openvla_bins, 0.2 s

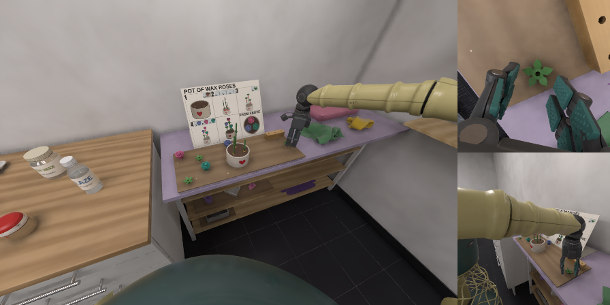R 327 -64 790, -1 75 66, 40 -60 69, 50. Camera 527, 0 -74 -67

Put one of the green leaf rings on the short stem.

127 134 134 128 128 128 114
